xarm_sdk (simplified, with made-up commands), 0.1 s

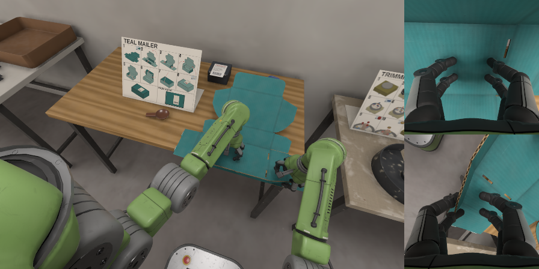R 492 -181 830, 17 10 -98, 77 61 20, 31, tips 18 -25 146, 18 22 145, -18 23 146, -18 -23 146. L 547 54 797, 1 0 -100, 0 100 0, 55, tips 18 35 147, 18 -36 146, -18 -36 147, -18 35 146. Base. Camera 98 23 1510, 57 19 -80, 31 -95 0
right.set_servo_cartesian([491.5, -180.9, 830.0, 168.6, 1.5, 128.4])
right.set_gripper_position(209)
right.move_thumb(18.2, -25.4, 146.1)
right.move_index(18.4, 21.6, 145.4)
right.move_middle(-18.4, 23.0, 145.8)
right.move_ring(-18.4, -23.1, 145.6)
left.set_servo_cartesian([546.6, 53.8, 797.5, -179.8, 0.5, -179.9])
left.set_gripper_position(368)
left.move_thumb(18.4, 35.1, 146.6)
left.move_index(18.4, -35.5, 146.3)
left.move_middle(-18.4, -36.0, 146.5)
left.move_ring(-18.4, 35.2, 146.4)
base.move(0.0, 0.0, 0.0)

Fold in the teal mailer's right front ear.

right.set_servo_cartesian([513.1, -168.9, 833.9, 169.0, 4.1, 142.3])
right.set_gripper_position(116)
right.move_thumb(18.2, -16.7, 143.8)
right.move_index(18.4, 11.4, 142.7)
right.move_middle(-18.4, 12.7, 143.0)
right.move_ring(-18.4, -12.8, 142.8)
left.set_servo_cartesian([544.2, 54.3, 785.4, -180.3, -0.2, -179.7])
left.set_gripper_position(405)
left.move_thumb(18.4, 35.6, 146.7)
left.move_index(18.4, -40.9, 147.5)
left.move_middle(-18.4, -38.2, 147.3)
left.move_ring(-18.4, 36.8, 148.4)
base.move(-0.1, 0.0, 0.0)
